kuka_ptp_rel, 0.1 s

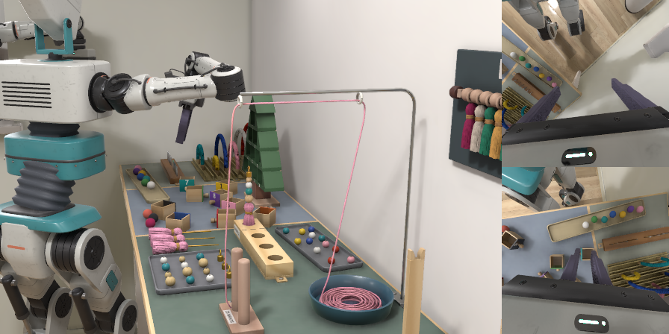R joints 138 82 -125 128 -66 86 -61, 320 -282 177, -1 27 -96, 96 27 7, 27. L joints 127 40 -101 100 -60 98 -121, 420 180 289, 0 0 -100, 0 100 0, 128. Torso joints 333. Base. Camera -1427 -1182 548, 91 34 -23, 35 -94 0

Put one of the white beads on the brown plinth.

R: PTP_REL {A1 -1.41, A2 6.96, A3 1.04, A4 1.71, A5 -3.15, A6 2.06, A7 1.02}
L: PTP_REL {A1 -0.19, A2 0.13, A3 -0.12, A4 0.37, A5 -0.20, A6 -0.32, A7 0.14}
SET_torso({t1 2.7})
